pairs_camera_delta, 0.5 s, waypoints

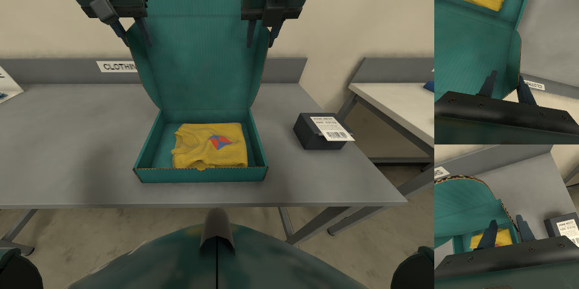R 106 -257 373, 5 16 99, 100 2 -5, 41. L -194 -256 367, -3 16 99, -100 5 -4, 41. Base. Head 0 45. Camera 363, 0 -71 -71

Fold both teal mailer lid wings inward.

R: position x=-2 y=-13 z=+13 grip=-1 | L: position x=+0 y=-13 z=+13 grip=-1 | base forward=-15 left=-1 turn_left=+0.0
